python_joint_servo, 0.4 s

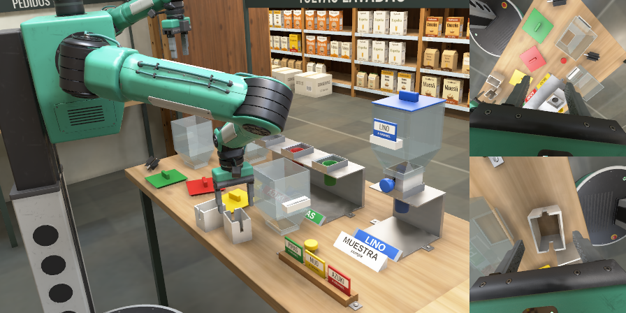R joints 77 37 -119 118 61 -65 -1, 408 -144 103, 1 0 -100, -100 -4 -1, 83. L joints 109 79 -85 132 108 -105 9, 384 358 486, 0 0 -100, 72 69 0, 60. Torso joints 744. Base. Camera 106 -1285 710, 25 90 -36, 95 -29 -8
right.servo_j([1.345, 0.641, -2.070, 2.062, 1.059, -1.126, -0.021])
right.gripper.move(0.083)
left.servo_j([1.894, 1.379, -1.483, 2.298, 1.889, -1.825, 0.156])
left.gripper.move(0.060)
torso.move(0.744)
base.move(0.000, 0.000, 0.000)

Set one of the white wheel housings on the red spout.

right.servo_j([1.319, 0.635, -2.076, 2.033, 1.041, -1.106, -0.029])
left.servo_j([1.895, 1.378, -1.483, 2.298, 1.890, -1.825, 0.157])
